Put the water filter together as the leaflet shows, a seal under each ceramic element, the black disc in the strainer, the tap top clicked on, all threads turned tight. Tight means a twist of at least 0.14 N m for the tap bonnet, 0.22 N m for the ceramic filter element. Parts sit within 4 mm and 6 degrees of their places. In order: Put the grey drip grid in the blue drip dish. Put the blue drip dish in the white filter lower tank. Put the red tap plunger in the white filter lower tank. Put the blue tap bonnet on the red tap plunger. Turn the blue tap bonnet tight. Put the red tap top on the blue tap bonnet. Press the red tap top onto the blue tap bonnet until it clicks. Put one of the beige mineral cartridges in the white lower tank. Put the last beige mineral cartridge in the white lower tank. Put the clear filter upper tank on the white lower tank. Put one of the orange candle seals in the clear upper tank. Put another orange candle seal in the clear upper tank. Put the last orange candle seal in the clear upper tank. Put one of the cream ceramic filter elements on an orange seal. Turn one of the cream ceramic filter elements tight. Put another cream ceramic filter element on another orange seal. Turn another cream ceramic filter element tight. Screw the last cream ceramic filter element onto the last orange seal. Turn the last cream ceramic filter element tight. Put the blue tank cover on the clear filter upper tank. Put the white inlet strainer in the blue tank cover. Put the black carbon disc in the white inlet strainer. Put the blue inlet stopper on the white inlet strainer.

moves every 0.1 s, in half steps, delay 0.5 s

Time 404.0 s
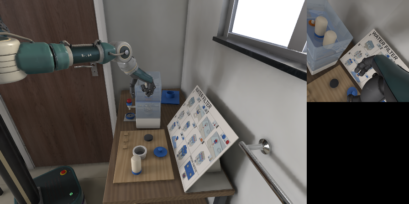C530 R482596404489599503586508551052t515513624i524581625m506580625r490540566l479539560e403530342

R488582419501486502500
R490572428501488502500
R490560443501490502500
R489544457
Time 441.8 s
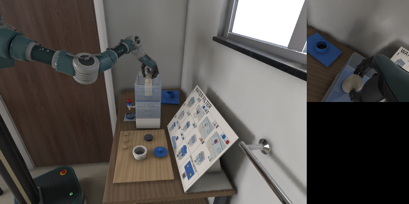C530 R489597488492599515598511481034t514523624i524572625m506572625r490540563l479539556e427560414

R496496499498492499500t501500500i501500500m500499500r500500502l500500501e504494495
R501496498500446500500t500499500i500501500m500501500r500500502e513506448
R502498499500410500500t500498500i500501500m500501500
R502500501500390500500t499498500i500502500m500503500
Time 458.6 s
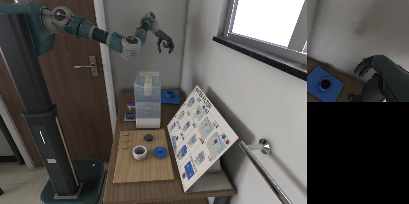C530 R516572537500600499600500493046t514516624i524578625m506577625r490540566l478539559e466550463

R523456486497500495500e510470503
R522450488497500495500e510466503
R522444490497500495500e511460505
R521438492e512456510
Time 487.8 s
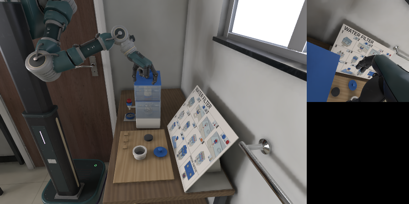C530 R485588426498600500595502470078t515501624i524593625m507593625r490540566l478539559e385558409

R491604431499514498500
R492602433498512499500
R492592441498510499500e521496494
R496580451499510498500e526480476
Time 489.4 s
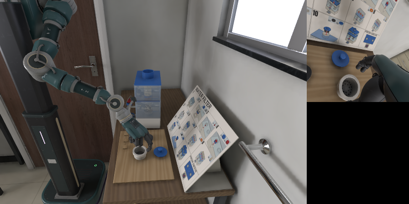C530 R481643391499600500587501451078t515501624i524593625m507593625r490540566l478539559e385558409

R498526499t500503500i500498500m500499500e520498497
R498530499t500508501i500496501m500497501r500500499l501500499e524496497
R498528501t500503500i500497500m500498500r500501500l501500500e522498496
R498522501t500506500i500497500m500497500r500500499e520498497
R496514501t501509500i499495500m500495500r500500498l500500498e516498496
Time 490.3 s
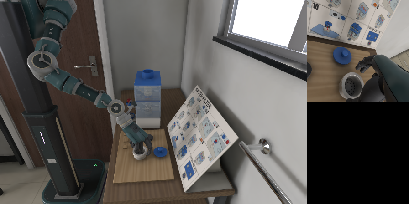C530 R481650391499600500587501451070t515505624i524589626m506591625r490540566l479539559e389558408

Rt501517498i499494500m500494499r500500497l500500497
Rt501518498i499492500m500492499r500500497
Rt501518498i499490500m500490499r500500497l501500497
Rr500500497
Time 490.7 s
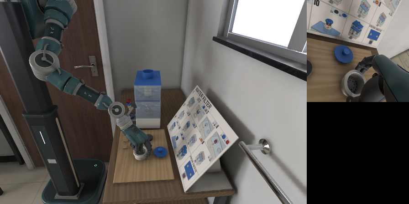C530 R481652390499600500587501451062t515509624i524586625m506587626r490540566l479539560e391557407

Rr500500497l501501498e507494496
R497492503r500500497l500500498e508484488
R499478504e506472479
R500456513498498499500r500501497l500500498e503458468
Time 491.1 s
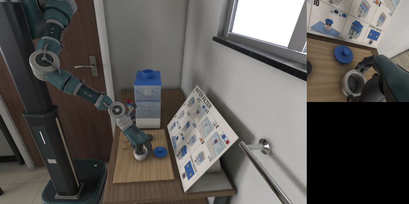C530 R481652390499600500587501451059t515512624i524586625m506587625r490540563l479539557e391557407

R502436528500494500500e501444461
R502418542500490500500e500430456
R503400555500486500500r499501499l500501499e498424458
R503390561500484500500e483446472
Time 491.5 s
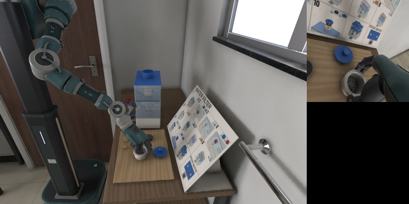C530 R481649391499600500587500451059t515512624i524586626m506586625r490540559l479540554e391554405

R505386562502486501500e470476489
R505384562502486501500r500501499l500501499e470492497
R505384562500484500500e479494500
R505386562500484500500e490494499
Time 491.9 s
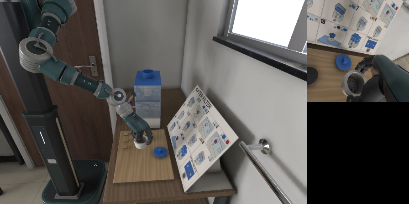C530 R482630400500600499591500458059t515512624i524586626m506586625r490541557l479541552e390540397

R505386560502484501500e501494498
R507386562502484501500e511496497
R506388566500482500500e524496497
R506400579500480500500e537506500
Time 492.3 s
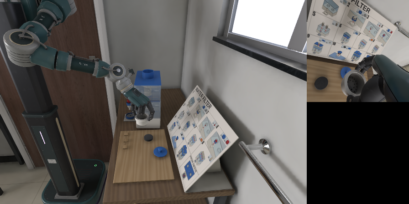C530 R483609411500600499594500467059t515512624i524586626m506586625r490542556l478542551e383537395

R509412592499476502500e554506499
R510432607499474502500e569534514
R512456618500470500500e577574543
R512478624500470500500e579604571
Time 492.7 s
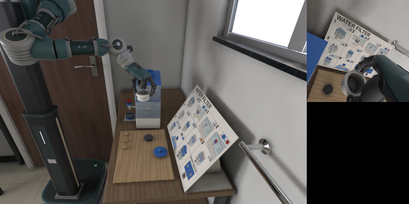C530 R485582426500600500598500480059t515512624i524586626m506586625r490542556l478542551e384536395

R512490624500470500500e580592577
R509498613500472500500e573554559
R506502593500476500500
R502510563500482500500
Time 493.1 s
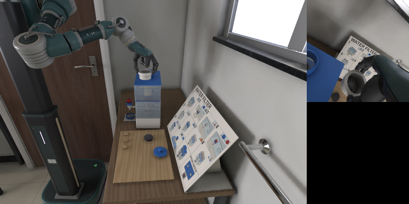C530 R487570449500600500600500500059t515512624i524586626m506586625r490542556l478542551e397544399

R501520534
R499520512
hold
hold
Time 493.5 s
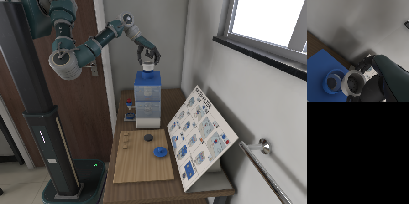C530 R489570471500600499598501519059t515512624i524586626m506586625r490542556l478542551e412557411

R499500504
hold
R497498503500498500500
R498498501t502518498r500501500
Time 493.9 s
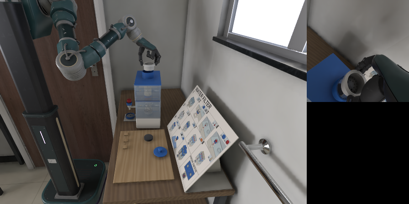C530 R490573473500600499598501521059t515512624i524586626m506586625r490542556l478542551e413558413

hold
R498500501502500501500
R494502500
R494504500504500499500
R496508501
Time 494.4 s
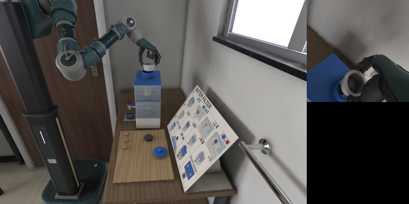C530 R490573473500600499598501522059t515512624i524586626m506586625r490542556l478542551e413558413

R497510503500500500500
R497510503
R499510504
R498510501
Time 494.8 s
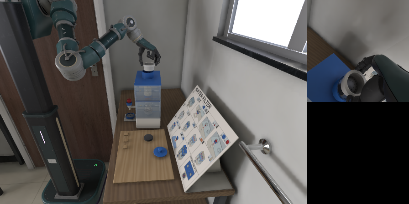C530 R489574473499600501598500522059t516512624i524586626m506586625r490543556l478542551e411559413

R498498501
hold
hold
hold
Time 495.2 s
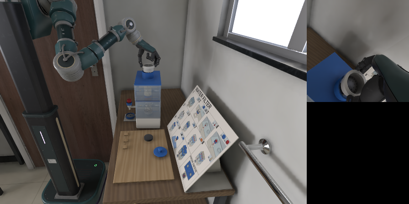C530 R489575473499600501598500522059t516512624i524586626m506586625r490543556l478542551e410559413

hold
hold
hold
R498500501
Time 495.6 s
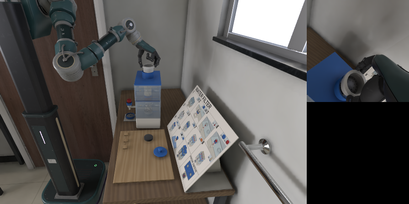C530 R489575473499600501598500522059t516511624i524585626m506586625r490543556l478542551e410559413

R498502501t500519498
R498506501
R497510503
R499498502
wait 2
R497498503
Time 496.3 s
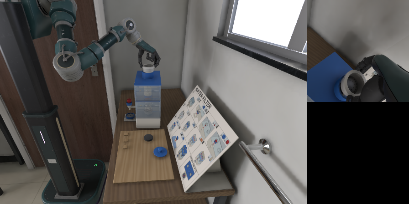C530 R489576473500600502598500522059t516511624i524585626m506586625r490543556l478542551e410559413

hold
hold
hold
hold
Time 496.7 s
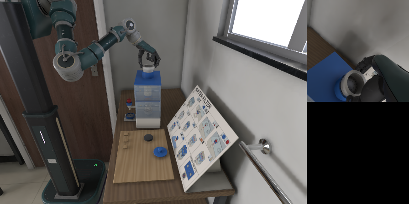C530 R489576473499600501598501522059t515511624i524585626m506586625r490543556l478542551e410559413

R499502502
R498506501
R498500501
R499498502
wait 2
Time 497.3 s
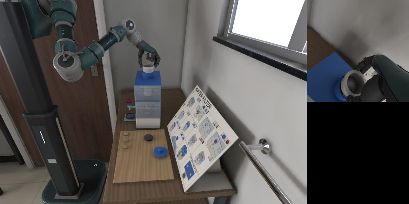C530 R489576473499600501598500522059t515511624i524585626m506586625r490543556l478542551e410559413

hold
hold
hold
R501496502
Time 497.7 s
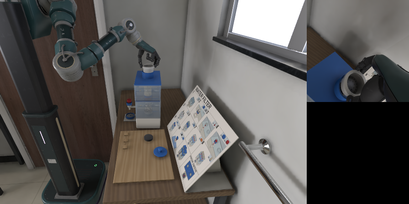C530 R489576473499600501598500522059t515511624i524585626m506586625r490543556l478542551e410559413

R503494503
hold
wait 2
R497500503
hold
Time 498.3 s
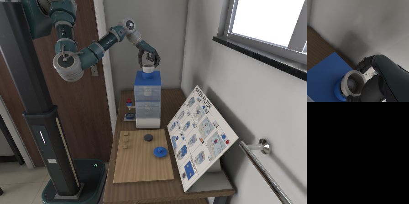C530 R489575473499600501598500522059t515511624i524585626m506586625r490543556l478542551e411559413

R497504503498500499500
R497508503
R498512501
R499498502
hold
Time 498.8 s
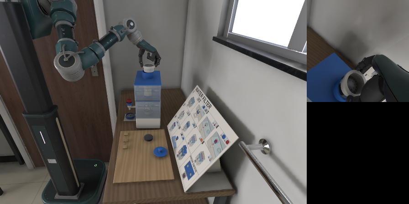C530 R490575473499600501598500522059t515511624i524585626m506586625r490543556l478542551e411559413

hold
hold
hold
hold
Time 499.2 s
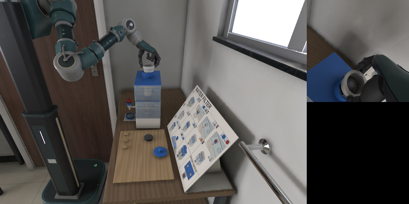C530 R489576473500600501598500522059t515511624i524585626m506585625r490543556l478542551e411559413

R499496502
R501494502
hold
hold
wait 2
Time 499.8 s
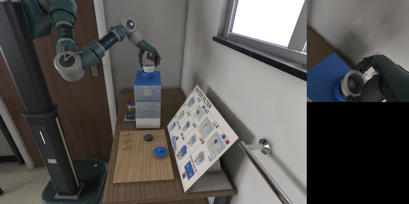C530 R490575473499600501598500522059t515511624i524585626m506586625r490543556l478542551e411559413

hold
hold
R497500503
R493502502502500501500
R491502502
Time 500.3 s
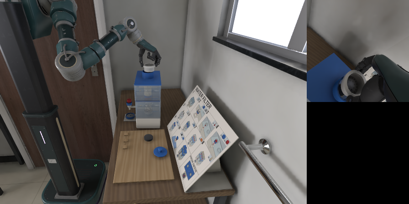C530 R490574473499600501598500522059t515511624i524585626m506586625r490543556l478542551e412559413

R493504502
R497506503
R498510501
R498510501
R499498502
hold
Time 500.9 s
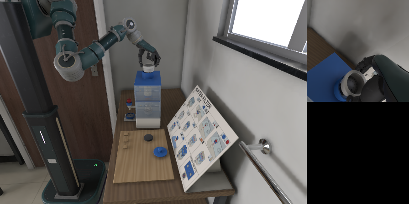C530 R489575473499600502598500522059t515511624i524585626m506586625r490543556l478542551e410559413

hold
hold
hold
hold
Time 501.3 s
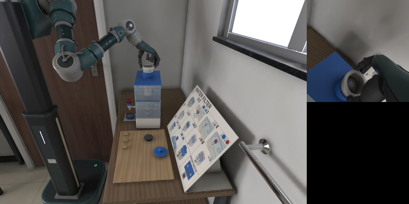C530 R489576473499600502598501522059t515511624i524585626m506585625r490543556l478542551e410560413

hold
R499496502
R501494502
hold
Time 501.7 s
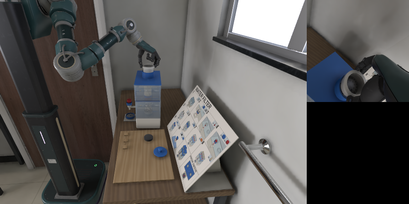C530 R489576473499600502598501522059t515511624i524585626m506586625r490543556l478542551e410559413

hold
hold
hold
R495500503
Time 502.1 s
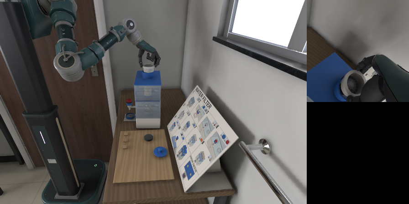C530 R490575473499600502598501522059t515511624i524585626m506586625r490543556l478542551e411559413

R495504503
R498508501
R498510501
R498498501
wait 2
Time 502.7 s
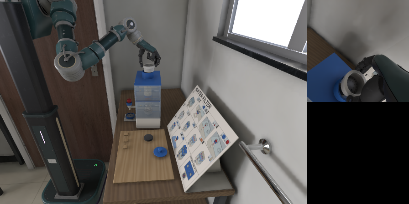C530 R489575473499600502598501522059t515511624i524585626m506586625r490543556l478542551e411559413

hold
R497500503
hold
R499498502
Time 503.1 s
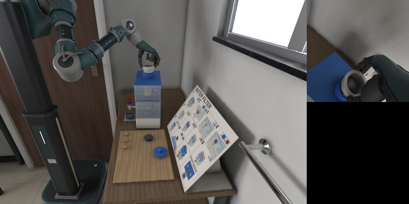C530 R489575473499600502598500522059t515511624i524585626m506586625r490543556l478542551e411559413

R501496502
R501494502t500519497i498492499m501492499
hold
R499498504
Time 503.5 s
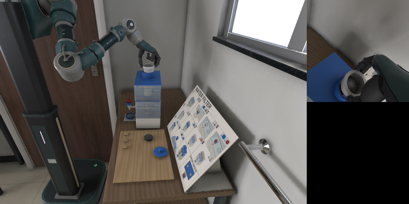C530 R489575473499600502598501522059t515511624i524585626m506586625r490543556l478542551e410559413

hold
hold
R497500503498500499500
R497500503496500499500
